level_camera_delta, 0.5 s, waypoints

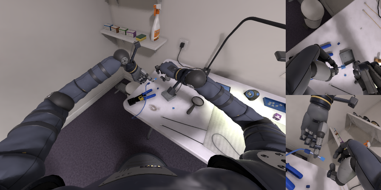R 100 370 440, -18 84 52, -60 -51 62, 5, tips 18 32 106, 18 62 107, 7 43 74, -10 40 66, -22 39 60. L 51 394 423, 83 50 -24, 23 -71 -67, 0, tips 15 -39 124, 17 -51 125, 7 -45 63, -10 -43 56, -22 -42 50. Base. Head -6 52. Camera 1320, 0 78 62, 100 0 0

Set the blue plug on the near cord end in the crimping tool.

R492502529499488492501t500500500i500500500m500500500r500500499l500500500 L455499485539538542500t502491497i502509497m500500500r500501500l501500500 B500500500
